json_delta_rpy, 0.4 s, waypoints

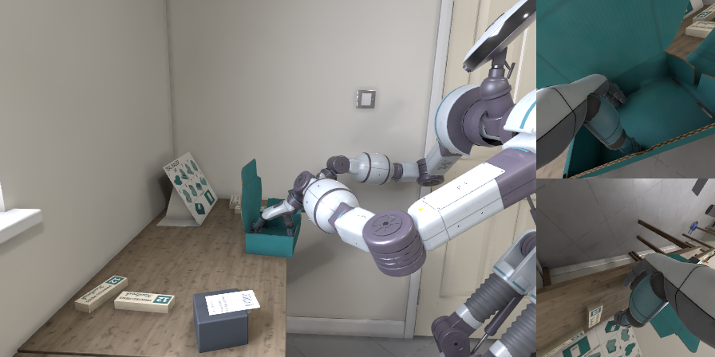R 629 -523 861, 93 -22 -29, -2 77 -63, 62, tips 21 17 154, 30 99 154, 6 100 154. L 726 -217 803, 1 -9 -100, -99 17 -2, 97, tips 22 0 154, 30 -117 155, 6 -118 154. Base. Camera 794 1027 1333, -3 -97 -24, -100 3 1

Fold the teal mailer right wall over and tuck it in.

{"right": {"position": {"x": 4.3, "y": 27.2, "z": 39.4}, "rotation": {"roll": 17.2, "pitch": 5.4, "yaw": -5.8}, "thumb": {"thumb_x": -0.3, "thumb_y": 0.8, "thumb_z": -0.9}, "index": {"index_x": 0.2, "index_y": -0.4, "index_z": 0.0}, "middle": {"middle_x": -0.5, "middle_y": -1.1, "middle_z": 0.9}}, "left": {"position": {"x": -1.0, "y": 0.5, "z": -8.1}, "rotation": {"roll": 0.0, "pitch": 0.6, "yaw": -0.4}, "grip": 0.83, "thumb": {"thumb_x": 0.0, "thumb_y": 2.0, "thumb_z": -0.2}, "index": {"index_x": 0.0, "index_y": -0.1, "index_z": 0.0}, "middle": {"middle_x": 0.2, "middle_y": -0.5, "middle_z": 0.4}}, "base": {"forward": 0.1, "left": -0.6, "turn_left": 0.0}}
